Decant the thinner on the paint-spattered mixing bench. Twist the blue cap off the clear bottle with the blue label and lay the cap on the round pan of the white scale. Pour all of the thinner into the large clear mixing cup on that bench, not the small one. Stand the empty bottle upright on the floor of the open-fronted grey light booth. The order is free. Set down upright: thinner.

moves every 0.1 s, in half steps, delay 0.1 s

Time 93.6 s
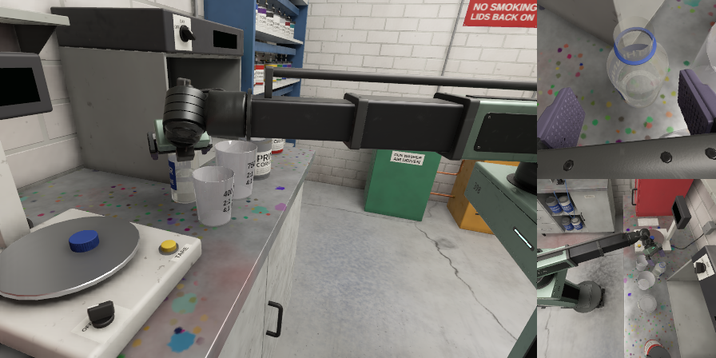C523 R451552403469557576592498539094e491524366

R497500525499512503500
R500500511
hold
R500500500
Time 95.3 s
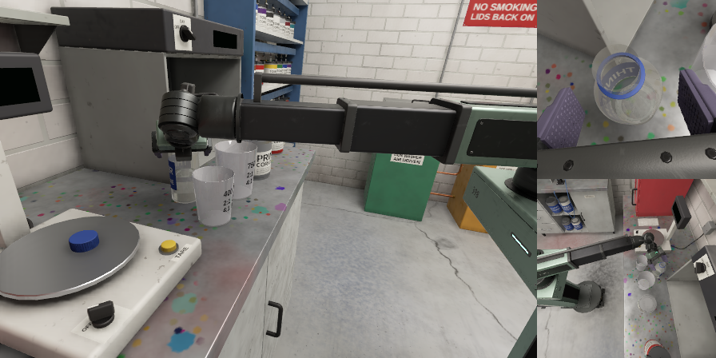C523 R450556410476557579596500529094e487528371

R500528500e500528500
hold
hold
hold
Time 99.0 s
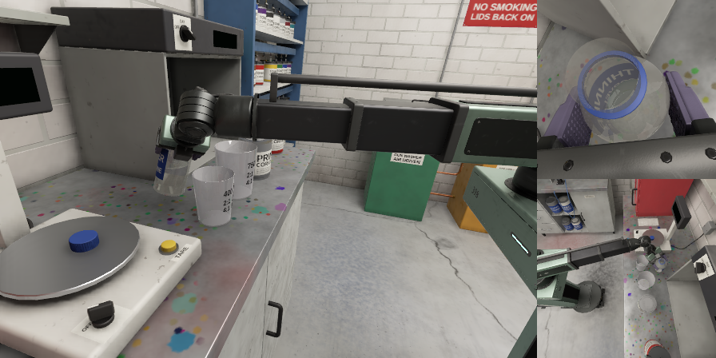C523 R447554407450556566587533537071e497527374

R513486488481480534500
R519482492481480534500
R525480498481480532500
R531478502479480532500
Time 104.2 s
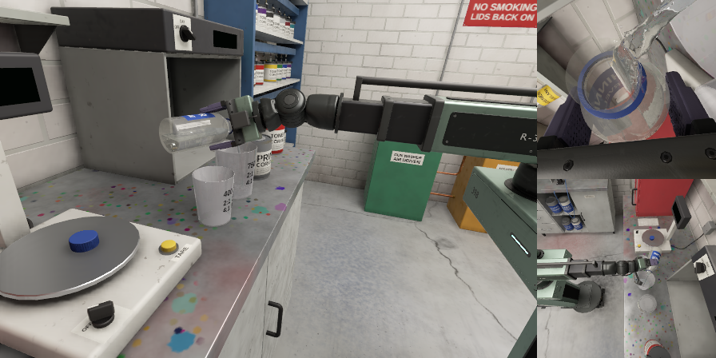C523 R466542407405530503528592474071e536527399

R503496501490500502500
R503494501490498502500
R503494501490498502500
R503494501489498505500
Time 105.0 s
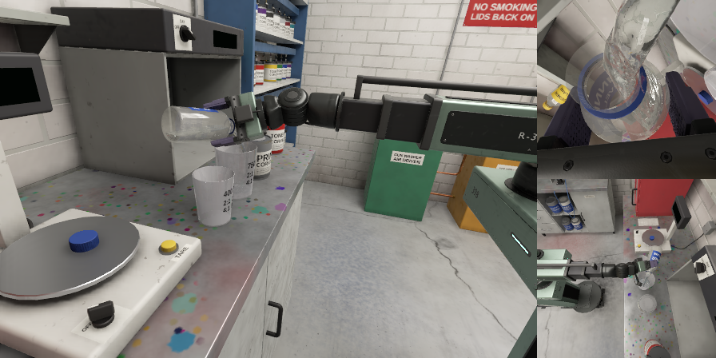C523 R467539408403526495525587457071e538527402

R503488503483498505500
R503486503481496508500
R505484502480496508500
R506482504478496509500
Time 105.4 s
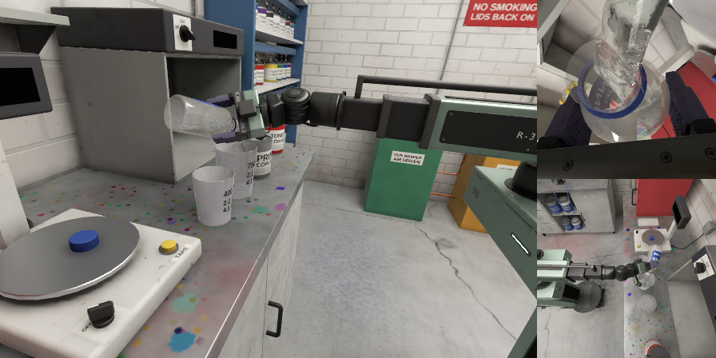C523 R468537409403520490522581446071e539527405

R506478504476496510500
R503476503474496511500
R503476501476496510500
R502476504479498511500
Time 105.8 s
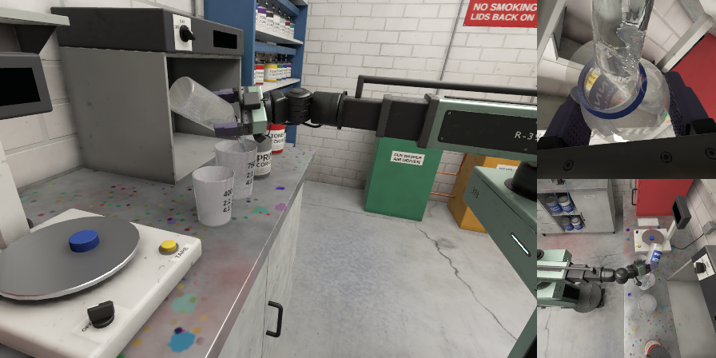C523 R469532409402510484519571432071e540527408

R502480504482498509500
R501486502487498505500
R500490500491498504500
R500494500
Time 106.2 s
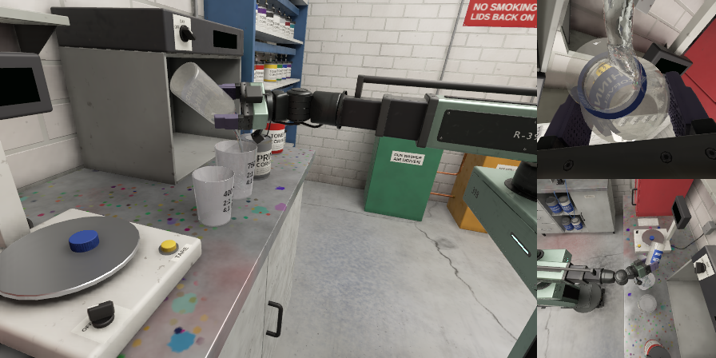C523 R469529410402503481516564425071e540527409

R501496502497500503500
R501494502496500502500
R500494500496500502500
R500494500496500502500
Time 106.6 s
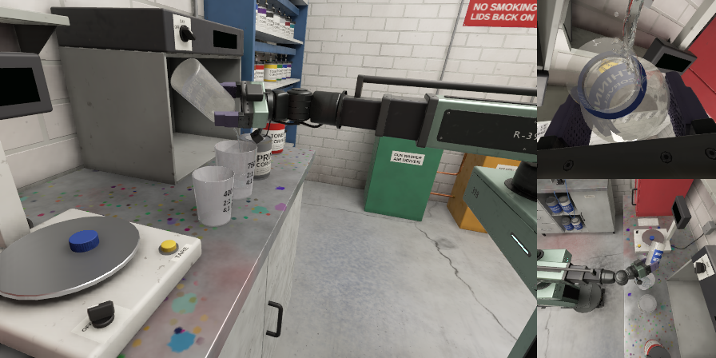C523 R469528410402501481515562423071e540527410

R500496500496498502500
R501496502499498503500
R501496502499500503500
R501496502
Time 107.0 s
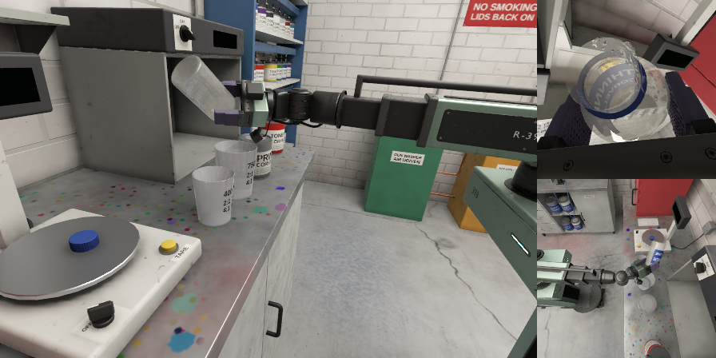C523 R469527410402499481515561422071e540527410

hold
hold
hold
hold
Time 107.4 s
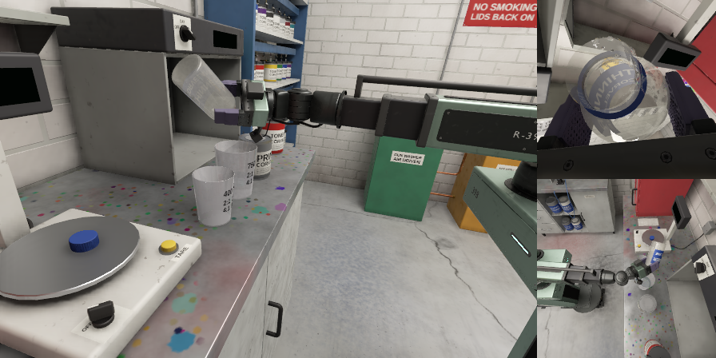C523 R469526410402499481515561422071e540527410

hold
hold
hold
hold
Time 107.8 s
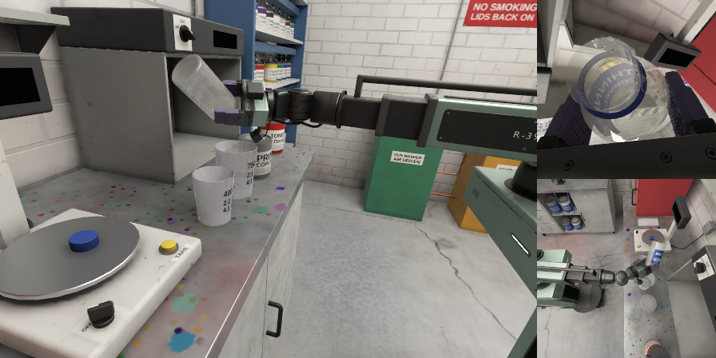C523 R469526410402499481515561422071e540527410

hold
hold
hold
hold
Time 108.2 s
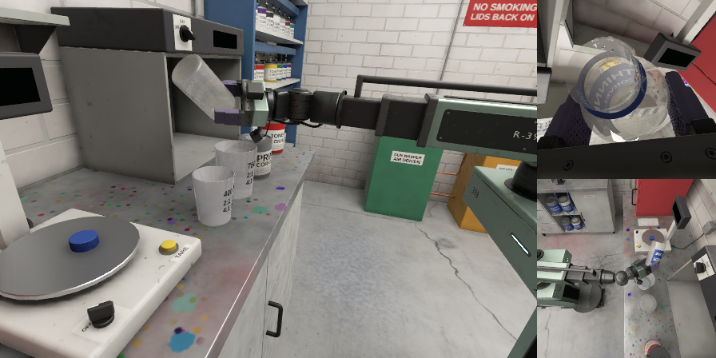C523 R469526410402499481515561422071e540527410

hold
R501500502504498500500
R501502502511498500500
R502508504519500499500
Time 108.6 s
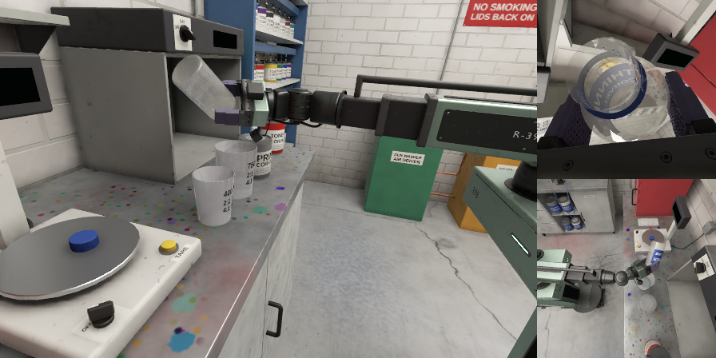C523 R469527411402499480515563424071e540527410

R500516504529498497500
R500526506540498492500
R500532511548498491500
R500532515552498490500
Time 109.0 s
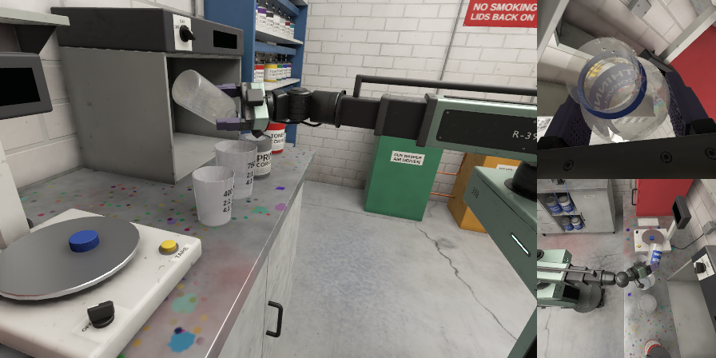C523 R469532412403510480519582447071e540527412

R497534525554500489500
R494530539555502491500
R490524554555504493500
R488520570553506493500
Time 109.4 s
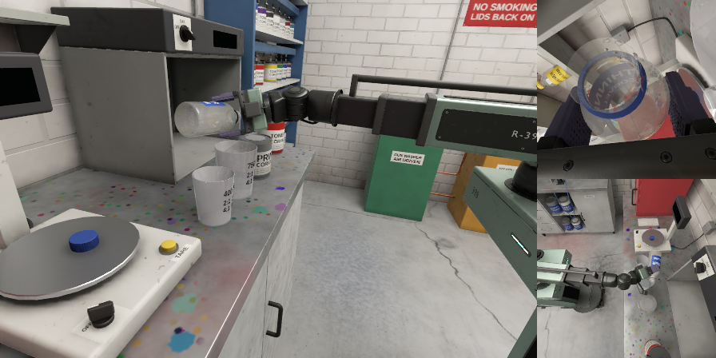C523 R468538419403522487524595480071e538527414

R486516581552506494500
R483516589546508492500
R478516593543510489500
R471518594542508487500
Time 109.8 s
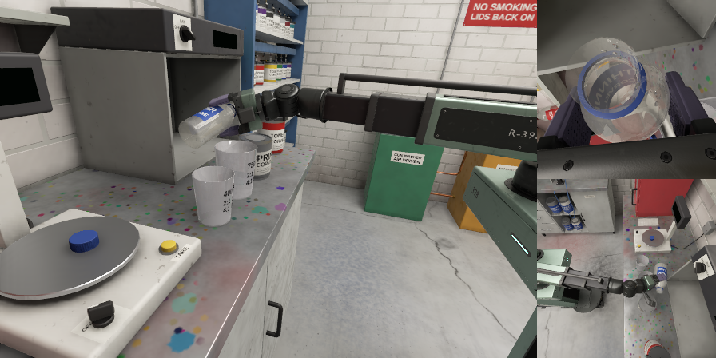C523 R464542440405531504531593520071e532527427

R464520592541508483500
R452520584538510482500
R440516574536508483500
R431516565536506481500
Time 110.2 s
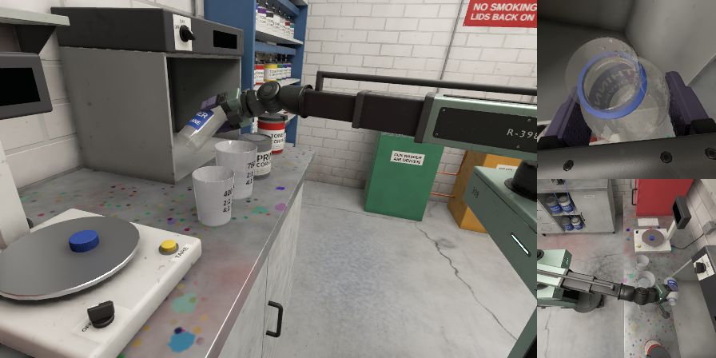C523 R455546457409538518542580542071e523527435

R429518555537504479500
R431518543539502473500
R435518535542502470500
R439518531542500470500
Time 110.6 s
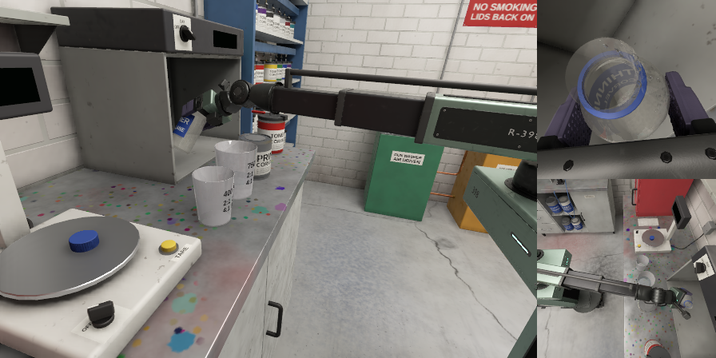C523 R440550469418547532556555562071e505527441

R443518525539500469500
R450516520537500468500
R457512517531500470500
R467508514524500475500
